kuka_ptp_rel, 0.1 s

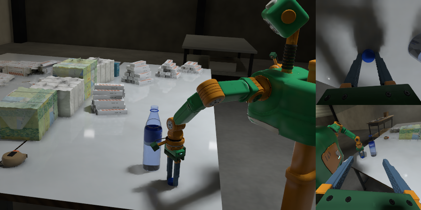R joints 10 43 27 125 -52 91 -19, 270 -109 327, 8 97 -21, 95 -14 -28, 80. L joints 33 101 -80 105 -91 43 85, 198 410 15, -1 -1 -100, 99 -16 -1, 33. Torso joints 774. Camera -647 1193 681, 74 -60 -31, -62 -78 6

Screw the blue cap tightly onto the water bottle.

R: PTP_REL {A1 -0.04, A2 -0.01, A3 0.05, A4 -0.01, A5 0.02, A6 0.03, A7 -0.02}
L: PTP_REL {A1 0.28, A2 1.11, A3 0.54, A4 1.11, A5 0.08, A6 0.62, A7 0.95}
L: GRIP(0.0)
